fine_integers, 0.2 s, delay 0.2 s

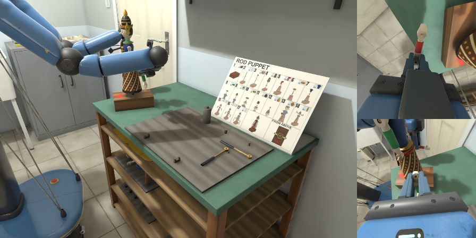R 627 -113 207, -11 87 -48, 99 13 1, 16. L 607 154 125, 0 -1 -100, -42 -91 0, 16. Base. Camera 396 -1205 520, 31 83 -45, 94 -35 0
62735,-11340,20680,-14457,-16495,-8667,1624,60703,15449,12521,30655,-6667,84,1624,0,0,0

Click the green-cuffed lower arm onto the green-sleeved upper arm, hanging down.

60095,-12127,21829,-13483,-13670,-11040,29,62292,15506,13527,31390,-1938,-563,34,9,-16,-2
